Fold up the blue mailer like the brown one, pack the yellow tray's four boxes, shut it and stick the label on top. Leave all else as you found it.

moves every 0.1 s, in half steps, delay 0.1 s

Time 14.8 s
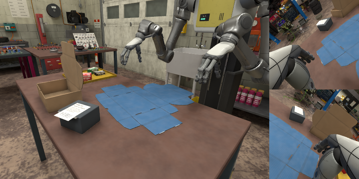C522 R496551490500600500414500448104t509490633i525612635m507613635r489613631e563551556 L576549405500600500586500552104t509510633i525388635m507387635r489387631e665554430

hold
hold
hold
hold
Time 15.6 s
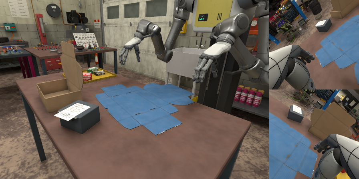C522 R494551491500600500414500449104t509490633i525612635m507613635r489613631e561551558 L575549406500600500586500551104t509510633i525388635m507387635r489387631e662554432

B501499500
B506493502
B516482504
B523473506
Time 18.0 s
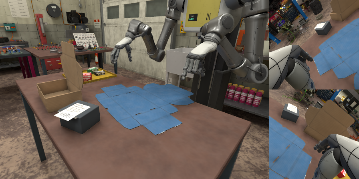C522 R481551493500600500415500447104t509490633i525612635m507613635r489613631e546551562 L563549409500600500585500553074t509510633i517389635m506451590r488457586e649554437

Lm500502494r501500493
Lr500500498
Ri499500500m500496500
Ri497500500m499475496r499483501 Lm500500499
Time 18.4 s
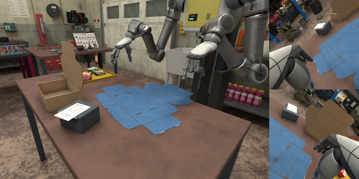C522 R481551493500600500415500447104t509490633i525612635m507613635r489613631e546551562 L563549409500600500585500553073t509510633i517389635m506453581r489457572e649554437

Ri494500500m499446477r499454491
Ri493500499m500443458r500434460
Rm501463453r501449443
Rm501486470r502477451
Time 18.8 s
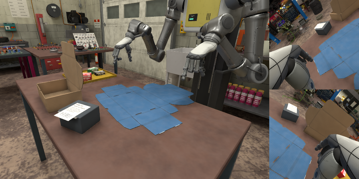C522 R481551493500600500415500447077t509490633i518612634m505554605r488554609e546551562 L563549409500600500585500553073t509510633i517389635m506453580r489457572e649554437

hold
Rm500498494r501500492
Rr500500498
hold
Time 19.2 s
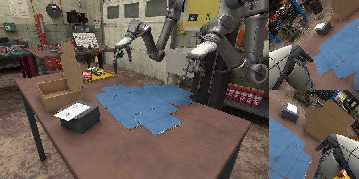C522 R481551493500600500415500447074t509490633i517612634m506547582r490543572e546551562 L563549409500600500585500553073t509510633i517389635m506453580r489457572e649554437

Rm500500499
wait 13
R508496502498486500500t501505501i500491502 L498498501500514502500t501495501i499503501e495502505
R512494501498470501500t501508501i499488502 L491496504501530504500t501492501i499507501e485504517
R516494500496454501500t502511500i500486501 L484496504501546504500t502489500i500510500e483502510
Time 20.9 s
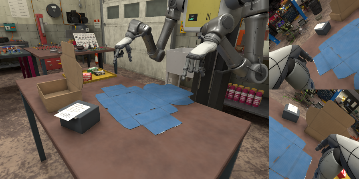C522 R481551493500600500417500444072t509491633i517611634m506547580r489543571e546551562 L562549409500600500587500550072t509509633i517390635m506453580r489457572e649554438

R520494501494446500500t502511500i500488499 L482494506501554504500t502489500i500508500e493496478
R523492500494440500500t502510499i500490495 L481494503500558506500t502490499i500505498e505488448
R523492498494440500500t502509496i500490492 L481494501502560507500t502491496i500505499e508484434
R521492497492440500500t502510493i499491490 L483494502502560507500t502490493i500507496e505480431
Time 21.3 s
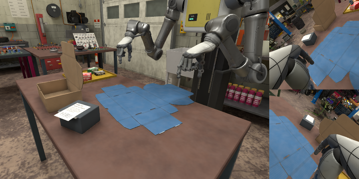C522 R485550493500600497443497418049t511505634i517593634m506547580r489543571e542548572 L558548410497600501599503515052t511495634i516401636m506453580r489457572e648553434

R521492499492440500500t503510490i500496495 L483494504502558507500t503490490i500509493e501480432
R522492501494440500500t502507493i500496496 L481494503502558507500t502493493i500510490e492478432
R523492500494440500500i500497498 L481494503502560507500i500509492e484474434
R521492499492440500500t500502498 L481494503502560507500t501498498i500505495
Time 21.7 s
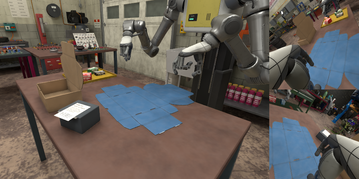C522 R489548492501600493483493402033t514517624i516584625m506547580r489543571e534543581 L554547411494600504596507472034t514483624i516413629m506453580r489457572e647549420

R521492499492438500500 L481496503502560507500i500503498
R521492499494438500500t500502499e452472502 L481496503503560505500
R521490499494442499500t500502502i501495499m500500499r500500499e455474491 L481494501503558505500t500499500
R517492498496450499500t500500499i500499500m500501500r500501500e462478488 L483494502503548505500t500499502i501504499m500500499r500500499e466466446
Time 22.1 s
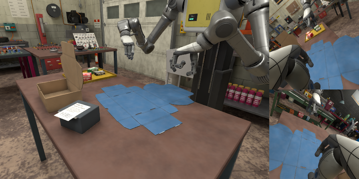C522 R494547491504599489527489404029t514519622i516582624m506547580r489543571e525537585 L549547412492599508575511434029t514481622i517418624m506453580r489457572e642543407

R515494500496460499500t500501500i500498500m500500499r500501500 L487496501501538504500t500499500i500501500m500499500r500500499e479462445
R510496501498476500500i499502501m500500501r500500501 L495498503501522502500t500498500i500502500e489474462
Ri500502500 Lt500499499i499498501r500500501
Li500498500r500500501
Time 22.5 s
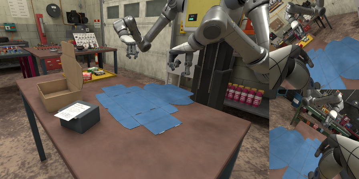C522 R496546491507599488553486416027t515520622i517579623m506547580r489544571e520534583 L546546412493599511553514416027t515480623i517420623m506453580r489457571e638536397

Lm500501500
L502498500
Rm500500499
R502500500 L502502500
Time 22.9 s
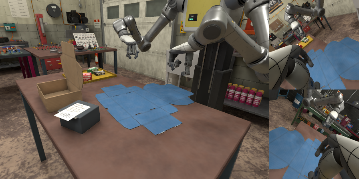C522 R497546491508599489553486416028t515520623i517581623m506547581r489543572e519534583 L546546412493599512553514416028t515480622i517419623m506453580r489457572e638536397

R502510500e499512498 L502510500e496512501
R502524500e499526498 L501522502e496526499
R502536500e499538498 L501536502e496538499
R502546500e500544500 L500546500e498542501
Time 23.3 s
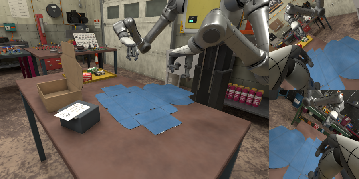C522 R497550491508599489553486416028t515520623i517581623m506547580r489543572e519536583 L546550412493599512553514416028t515480622i517419623m506453580r489457572e638539397

R502552500e504546501 L502552500e500546502
R501548502e502546499 L502548500e500544500
R501544502e500544498 L502544500e498544500
R502542500e499542498 L502542500e496542499
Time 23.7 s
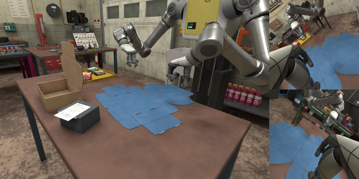C522 R497560491508599489553486416028t515520623i517581623m506547580r489543572e520546583 L546560412493599512553514416028t515480622i517419623m506453580r489457572e638548397

R502538500e497542497 L501538502e496542499
R500540500e499542498 L501540502e496542499
R500542500e498542500 L502542500e498542500
R502540500e498542500 L502542500e498542500
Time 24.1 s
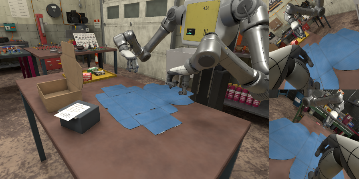C522 R496569491508599489553486416028t515520623i517581623m506547580r489543572e520555583 L546569412493599512553514416028t515480622i517419623m506453580r489457572e638557397

R501538502e498542500 L502540500e496542499
R501540502e499542498 L502538500e496542499
R502540500e499542498 L502538500e496542499
R502538500e499542498 L501538502e496542499
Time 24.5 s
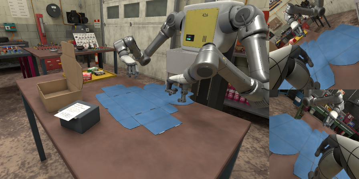C522 R497578491508599489553486416028t515520623i517581623m506547580r489543572e520563583 L546578412493599512553514416028t515480622i517419623m506453580r489457572e638566397

R502532500e497540497 L501534502e495540497
R502522500e495532497 L502522500e493532494
hold
hold
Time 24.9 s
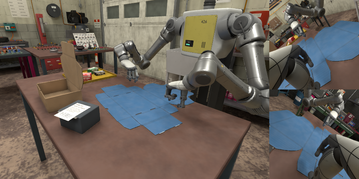C522 R497584491508599489553486416028t515520623i517581623m506547580r489543572e519572583 L546584412493599512553514416028t515480622i517419623m506453580r489457572e638574397

hold
hold
hold
Le500496494
L500500502e516470463
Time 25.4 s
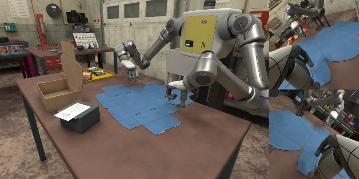C522 R497584491508599489553486416028t515520623i517581623m506547580r489543572e519572583 L546584412493599512553514416028t515480622i517419623m506453580r489457572e638575397

Le532438430
Le536418416
Le531410417
Le523404423
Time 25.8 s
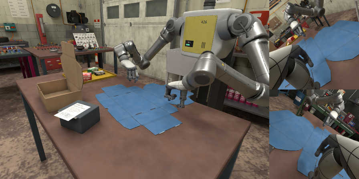C522 R497584491508599489553486416028t515520623i517581623m506547580r489543572e519572583 L546584412493599512553514416028t515480622i517419623m506453580r489457572e643564385

Le515400432
Le507398440
Le499400446
Le493402453
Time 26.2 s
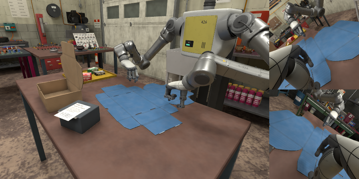C522 R497584491508599489553486416028t515520623i517581623m506547580r489543572e519572583 L546585412493599512553514416028t515480622i517419623m506453580r489457572e646544371

Le485406461
Le481410468
Le479422476
hold
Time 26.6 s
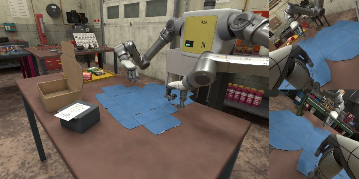C522 R497584491508599489553486416028t515520623i517581623m506547580r489543572e519572583 L546585412493599512553514416028t515480622i517418623m506453580r489457572e644524362

hold
hold
hold
Re486484515
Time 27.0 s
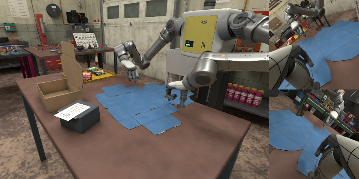C522 R497584491508599489553486416028t515520623i517581623m506547580r489543572e519572583 L546584412493599512553514416028t515480622i517419623m506453580r489457572e643518361

Re462452544
Re446424561
Re442410560
Re442404551
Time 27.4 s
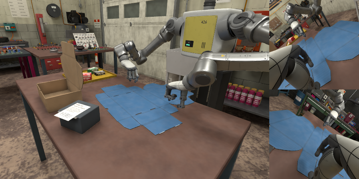C522 R497584491507599489553487416028t515520623i517581623m506547580r489543572e513563590 L546584412493599512553514416028t515480622i517419623m506453580r489457572e643518361

Re444402542
Re449402530
Re453402521 L502498500
Re456404512
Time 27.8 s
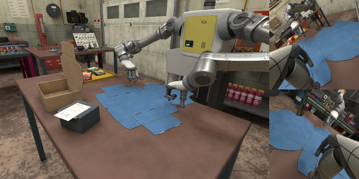C522 R497584491507599489553487416028t515520623i517581623m506547580r489543572e501543599 L546584412493599512553514416028t515480622i517419623m506453580r489457572e643518361

Re460408504
Re464410497
Re471424493
hold
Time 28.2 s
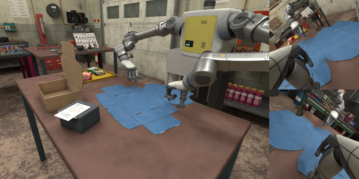C522 R497584491507599489553487416028t515520623i517581623m506547580r489543572e493524601 L546584412493599512553514416028t515480622i517419623m506453580r489457572e643518361

R502498500498500500500
hold
R501500502
hold
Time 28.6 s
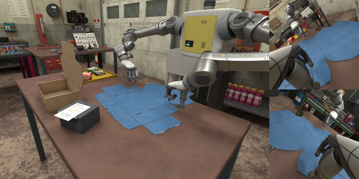C522 R497584491508599488553486416028t515520623i517581623m506547580r489543572e491519600 L546584412493599512553514416028t515480622i517419623m506453580r489457572e643518361

R502510500 L498504508498500500500
R500524498 L491514518496500499500
R500538498 L482524532493500496500
R500540500 L475530541491500494500
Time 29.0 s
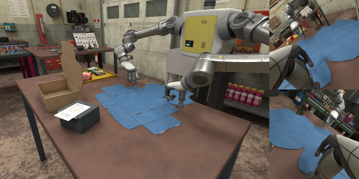C522 R496588491508599488553486416028t515520623i517581623m506547580r489543572e491520600 L545587414493599510553512416028t515480622i517419623m506453580r489457572e641520361

R502534500 L475530541491500496500
R502526500 L479526534491500496500
R505514495 L488522524
R511508490e495506488 L497522512
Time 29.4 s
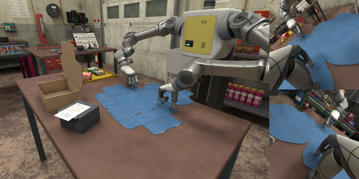C522 R496594491507599488553486416028t515521622i517581623m506547580r489543572e492524599 L540593422498600504553505415028t515480622i517418623m506453580r489457572e632527363

R512506485t500500501 L500524502
R513506483 L502528499
R510500486 L502530499
R508488492 Lt500499503
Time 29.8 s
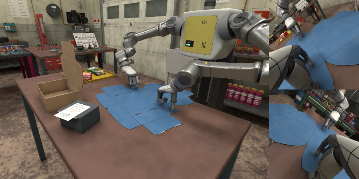C522 R498594488507599489553487416030t514518621i517581623m506547580r489543572e491525596 L540595423497600503553504416029t515480620i517418622m506453580r489457572e630529364

R507474489t501503501 Lt500497503i500502501m500500499r500500499
R507458487t501505500 Lt500494502i500505500m500500497r500500497
R513454483496500499500t501507500 Lt500491502i500508500m500500496
R520460476495500497500t502509499 Lt501490501r500500497
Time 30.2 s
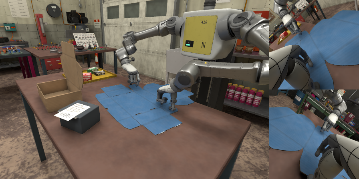C522 R499588487507599488553486416034t514515623i517581623m506547580r489543572e490524596 L540595423498600503554504416028t515481619i517419622m506453579r489457570e630529364

R527464466489500493500t502511499 Lt500491502i501507500m500500497r500500497
R534464455486500490500t503515498 Lt500492502m500500497r500500497
R538472446483498487500t504520498 Lt500495502i500501501m500500497r500500497
R540486440481498487500t505527498 Lt500496502i500499501m500500497r500500497
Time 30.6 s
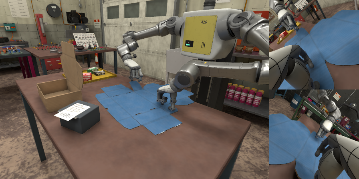C522 R503580481510598481551479417045t512503622i517581623m506547580r489543572e489523595 L539595423498600502554503416024t515479619i518425621m507453574r489457566e630529364

R542510438479498484500t505530498 Lt500497503i499497502m500500497r500499498
R542536438476496480500t505531498 Li499496502m500499499r500498499
R529534452474498481500 Lt500498503i499496502m500499501r500499501
R519520474475500485500t501507499 Lt499500503i499497502m500500503r500500502
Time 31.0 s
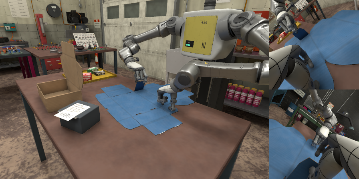C522 R511581469520593470550464421016t517533620i517581623m506547580r489543572e489530589 L540595422498600503553503416023t515477619i518423621m507453572r489455564e630529364

R515520483477500486500t500501500 Li499497502m500500504r500501503
R510522486481500487500t499495502e523544498 Lt499501503r500501503
R507522487484500490500t499491502 L504514501i499496502m500500503r500500503
R507522487489500493500t498489502 L504496499t499501503r500500502
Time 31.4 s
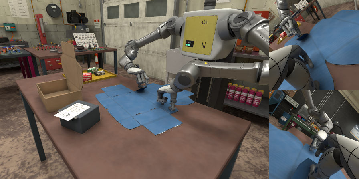C522 R514585465528585456546448428014t517534620i517581623m506547580r489543572e494541589 L540595422498600503553503416023t515478619i517424621m506453576r489456567e630529364

R506522491493500496500t498489502 L514482485
R508520494t498490501 L528474462m500500501r500500501e534460486
R507514498t499491501 L534480455503500503500t500502500i500499500m500500503r500500503e540460487
Rt499491500 L526498461507500506500e536478495
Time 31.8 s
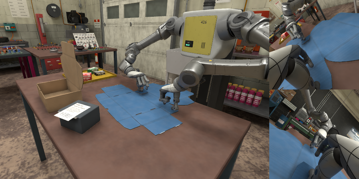C522 R514589463530583452544444430023t516525622i517581623m506547580r489543572e497547588 L543591417497600504553504416026t515478622i517420623m506453578r489456569e634525362

R504514501t499491501 L518510469511500507500
L515512473511500507500
Rt498490501 L511512480509500504500
L504516493
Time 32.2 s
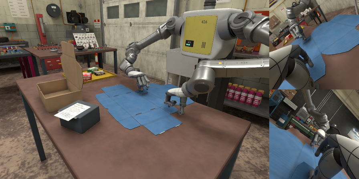C522 R515589463529583453545445430024t515524621i517581623m506547580r489543572e497546587 L547593411493599511553513416028t515480622i517419623m506453580r489456572e642522361

Rt498489501 L497514505
Rt498489501 L492508515
Rt498488501 L491506520
L488506522t500499502
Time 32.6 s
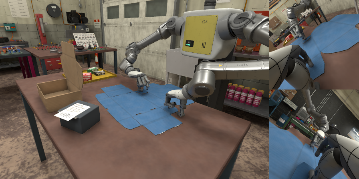C522 R515589462529584453545445430025t515524621i517581623m506547580r489543572e497546587 L546594411493599512553514416028t515481621i517419623m506453580r489456572e642523362

Rt498487501 L492506516
Rt498487502
hold
Rt498486502 Lt500498502
hold
L496506509
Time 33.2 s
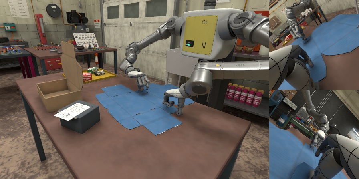C522 R515589462529583453545445430025t515523621i517581623m506547580r489543572e497546587 L545594413493599511553513416029t515481621i517419623m506453580r489456572e640524362

Rt498485502 L492508516t500498502
L491500518t500498502
Rt497484502 L495488513
L495476513
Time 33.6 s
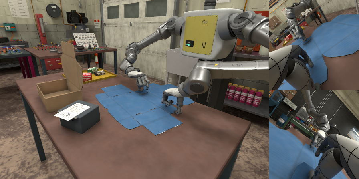C522 R515589462529583453545445430025t515523621i517581623m506547580r489543572e497546587 L544594415493599511553513416031t514483623i517419623m506453580r489456572e639525362

Rt497483502 L492460515t501494500
L490456522501500502500t501492499
Rt497483502 L486460532505500503500t502491499
Rt497483502 L481464541511500507500t502488498
